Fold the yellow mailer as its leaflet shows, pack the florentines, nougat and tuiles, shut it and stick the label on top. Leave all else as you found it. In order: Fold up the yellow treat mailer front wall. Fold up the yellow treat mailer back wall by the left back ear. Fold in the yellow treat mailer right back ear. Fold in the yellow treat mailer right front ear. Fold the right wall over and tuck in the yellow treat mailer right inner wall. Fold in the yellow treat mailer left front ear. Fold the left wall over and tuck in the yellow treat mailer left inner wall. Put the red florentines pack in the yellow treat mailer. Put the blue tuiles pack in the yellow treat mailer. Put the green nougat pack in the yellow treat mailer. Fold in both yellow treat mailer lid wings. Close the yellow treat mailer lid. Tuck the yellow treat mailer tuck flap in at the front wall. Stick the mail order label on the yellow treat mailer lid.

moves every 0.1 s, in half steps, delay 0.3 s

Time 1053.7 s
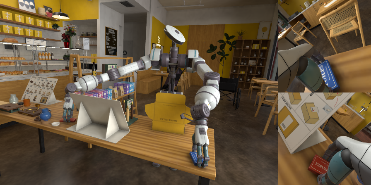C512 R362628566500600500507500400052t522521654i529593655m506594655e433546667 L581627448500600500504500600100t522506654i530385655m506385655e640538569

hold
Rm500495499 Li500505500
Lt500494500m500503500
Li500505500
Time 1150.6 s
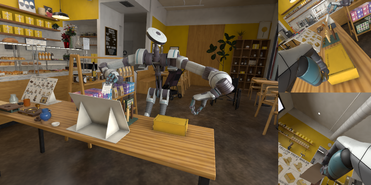C512 R433562625469547417484412456000t521547653i529562655m506566654e388541775 L598588523485598510597516481000t521450653i530435654m506437654e656529615

R596502442500510500500e566604383
R596498442500510500500e575594382
R598500443500510500500e582584385
R598500443500510500500e589574385
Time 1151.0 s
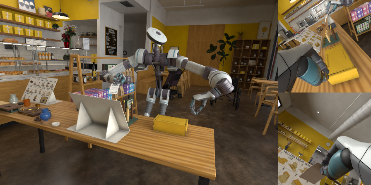C512 R452560613464547419481412457000t521547653i529562655m506565654e396563753 L598588523485598510597516481000t521450653i530435654m506437654e656529615

R598500443500510500500e594564389
R598502443500508500500e596556394
R596500442500508500500e601544399
R596500444500510500500e604536403
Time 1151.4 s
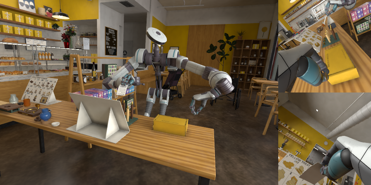C512 R471560601458547422478412459000t521547653i529562655m506566654e413581729 L598588522485598510597516481000t521450653i530435654m506437654e656529615

R593500445500510500500e604526409
R592508447500510500500e602520419
R588510448500508500500e597514428
R587516450500506500500e594510437
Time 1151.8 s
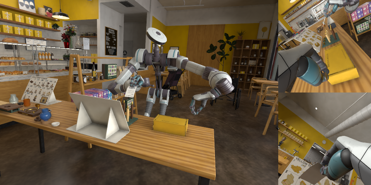C512 R490560590453547425475412460000t521547653i529562655m506566654e433591708 L598588522485598510597516481000t521450653i530435654m506437654e656529615

R587524452500504500500e586508447
R585526451e582504454
R582532452e577502461
R581538456e573502466
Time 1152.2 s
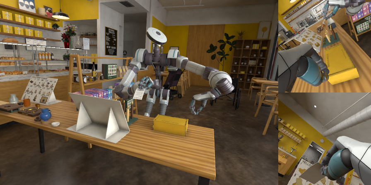C512 R509562579448547428473412462000t521547653i529562655m506565654e453594693 L598588523485598510597516481000t521450653i530435654m506437654e656529615

R578540457e572500470
R578542457e573500472
R576542457e569492471
R578544459e552470453
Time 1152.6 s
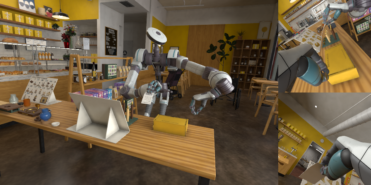C512 R525569570447547429472411463000t521547653i529562655m506566654e470595684 L598588523485598510597516481000t521450653i530435654m506437654e656529615

R578542459e541444432
R576540459t502508498m500499500e541432425
R574540458e561450447
R574542458e580474471
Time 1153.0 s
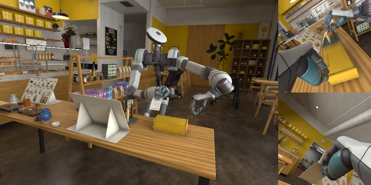C512 R541577561447546429473411463000t521547653i529562655m506565654e484592677 L598588523485598510597516481000t521450653i530435654m506437654e656529615

R562534469
R533516484
hold
hold
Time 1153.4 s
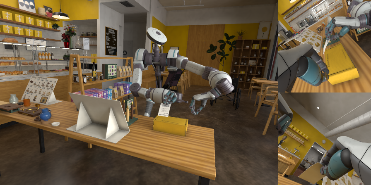C512 R556586552447546429473411463000t521547653i529562655m506566655e496582665 L598588522485598510597516481000t521450653i530435654m506437654e656529615

R497502501
hold
hold
R502500501
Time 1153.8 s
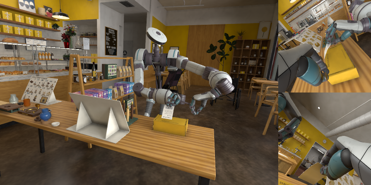C512 R560588550448547429472411463000t521547653i529562655m506566655e501582665 L598588523485598510597517481000t521450653i530435654m506437654e656529615

R502500501
R502500501
hold
hold
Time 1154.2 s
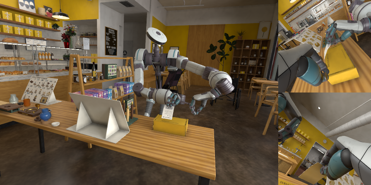C512 R561588550448547429473412462000t521547653i529562655m506566655e501582665 L598588523485598510597517481000t521450653i530435654m506437654e656529615

R503516503 L473504510
R504530508 L449508518
R506538515503500499500 L432510525
R505532517506500496500 L435508522
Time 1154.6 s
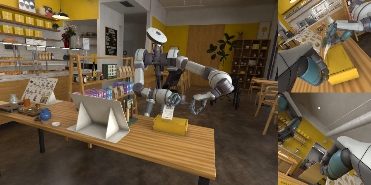C512 R561588550448547429472412462000t521547653i529562655m506566655e501582665 L598588523485598510597516481000t521450653i530435654m506437654e656529615

R506530519509500493500e501510509 L435508524e501506503
R506528519512500489500e496500501 L436510525e499504502
R507528517513500492500i500495498m500497499e492492493 L435508524e498506499
R506530515513500492500e496498499 L435508524e494510500
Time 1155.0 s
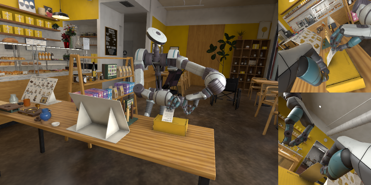C512 R562595553449550430471413460000t521547653i529562655m506566655e502585667 L585590527486598510597516481000t521450653i530435654m506437654e656531616

R506534515511500493500e500508506 L435510524e492510497
R504532512509500493500 L435508522e491508497
R503522510 L437508523e489510496
L440510521e488510498
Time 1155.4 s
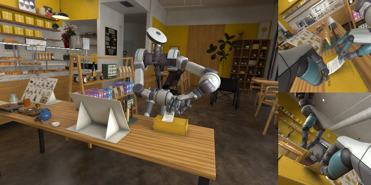C512 R563602557452558434466419453000t521547653i529563655m506566655e501584667 L572592532486598510597516481000t521450653i530435654m506437654e656532616

L452514517e488510498
L464522513e490512499
L480532508e490516499
L490540503e491518501
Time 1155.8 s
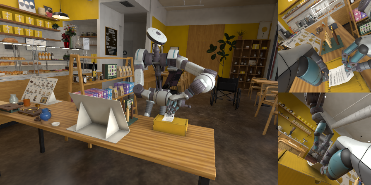C512 R564605558453561436464421451000t521547653i529563655m506565655e502586669 L559594537486598510597516481000t521450653i530435654m506437654e653534615

L497544501e492518504
L500542500e493516502
L500524500
hold
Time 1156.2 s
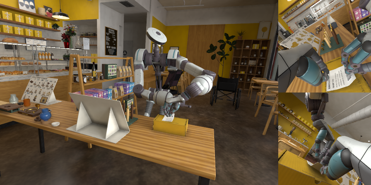C512 R564605558453561436464421451000t521547653i529563655m506565655e502586669 L555601538485598510597516481000t521450653i530435654m506437654e651537615

hold
hold
hold
hold
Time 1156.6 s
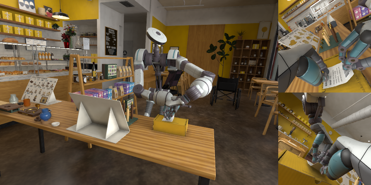C512 R564605558453561436464421451000t521547653i529563655m506565655e502586669 L555605538485598510597516481000t521450653i530435654m506437654e650539615

hold
R498500499
hold
hold
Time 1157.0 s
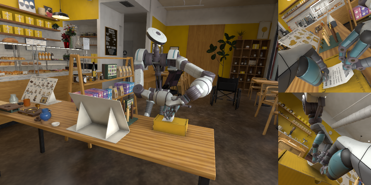C512 R564605558453561436464421451000t521547653i529563655m506565655e502586669 L555605538485598510597516481000t521450653i530435654m506437654e650539615

hold
L500504500
L500508500
L500512500
L500512500
L500512500
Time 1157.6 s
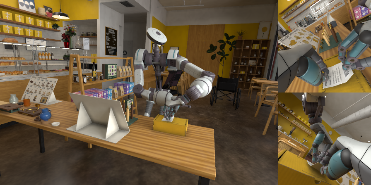C512 R564605558453561436464421451000t521547653i529563655m506565655e501586669 L555605538485598510597516481000t521450653i530435654m506437654e650539615

L500512500
L500514500t501495498i500504498m500501499
L500500500t502486495i500510496m500504498
Lt503479492i499515494m501507497
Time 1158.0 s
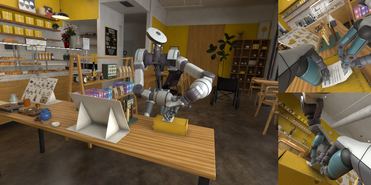C512 R564605558453561436464421451000t521547653i529562655m506566655e501586669 L555607538485598510597517481000t521450653i530435654m506437654e649540615

Lt503480492i499514494
hold
Lt503482491i500513494m500504497
Lt502483492
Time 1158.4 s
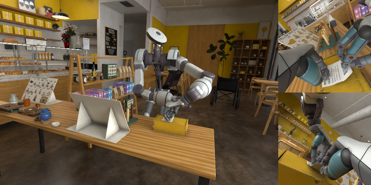C512 R564605558453561436464421451000t521547653i529562655m506566655e501586669 L555607538485598510597516481000t521448652i530436654m506438653e649540615

L500502500t501490495i500507497m499502499
L500508500t500498498i499502499m499499500
L500514500t499504500i499498501m499497501
L500516500t500499500i499501500m500499501
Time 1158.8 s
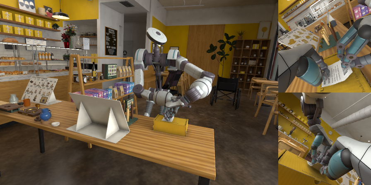C512 R564605558453561436464421451000t521547653i529562655m506566655e501586669 L555607538485598510597516481000t521447651i532437654m506439653e649540615

L500516500t501490497i499508497m501502500
Lt502481493i498515494m501505498
hold
Lt502485495i498514495m500504499
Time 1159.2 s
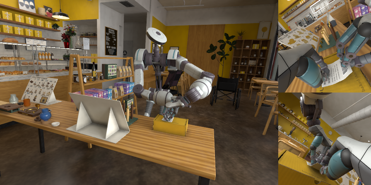C512 R564605559453561436464421451000t522547653i529562655m506566655e501586669 L555608538485598509597517481000t521448650i531435655m505438653e649541615

Lt502490497i498511496m500502499
Rt501506498i500497499 Lt501494499i498509497m500501500
Rt500502499i500499499m500499499 L500520500t501499500i498505498m500499501
Rt500499500i500501500m500501500 Lt501498500i498507498
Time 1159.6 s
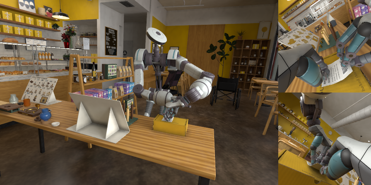C512 R564605559453561436464421451000t521547653i529562655m506566655e501586669 L555608538485598509597517481000t521446651i532437654m506439653e649541615

hold
Rt500499500i500501500m500501500
Rt500499500i500501500m500502500 Lt501498500
Rt500497500i500503500m500504500
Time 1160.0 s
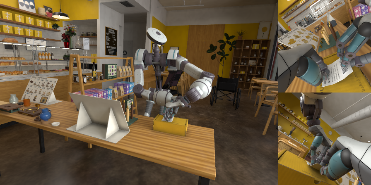C512 R564605559453561436464421451000t521546653i529563654m506566654e501586669 L555608538485598509597517481000t521447651i531435655m506438653e649541615

Rt500493500i500509500m500508500
Rt500492500i500512501
Rt501493500i500508500
Rt501495500
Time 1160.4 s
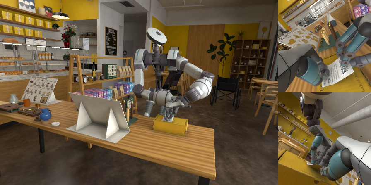C512 R564605559453561436464421451002t521544653i529564654m506569655e501586669 L555608538485598509597517481000t521447652i530435656m506438653e649541615

hold
Rt500496500i500503500m500503500
R499496496
R498494495t500495500i500504500m500504500
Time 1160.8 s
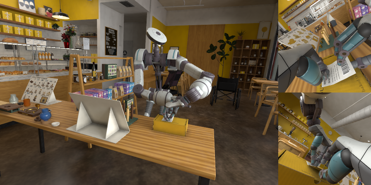C512 R563605559453561436464421451019t521536653i529574654m506575655e501586669 L555608538485598509597516481000t521447652i530435656m506438653e649541615

R496492492t500495500i500504500m500503500
R496492494i500504500m500503500
R499494497
R501498503m500502500
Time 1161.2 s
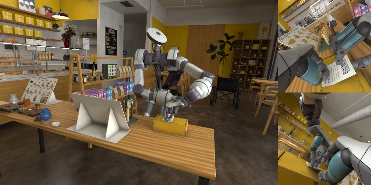C512 R563604558453561436464421451025t522532653i529577654m506578655e501586669 L555608538485598509597517481000t521447652i530435656m506438653e649541615

R504502506t499500500
R502502505t499503500
R501502503t499504500
Rt500505500
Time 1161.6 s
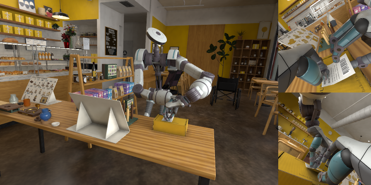C512 R563603558453561436464421451032t522528653i529581654m506581655e501586668 L555608538485598509597517481000t521447652i530435656m506438653e649541615

hold
hold
hold
hold
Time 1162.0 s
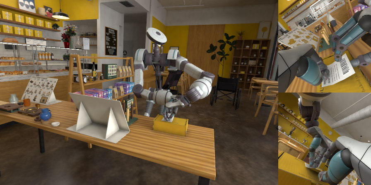C512 R563603560454561436464421451029t521532653i529581654m506582655e500586669 L555608538485598509597517481000t521447652i530435656m506438653e649541615

R499504496
R500504494
R500504494
hold
hold
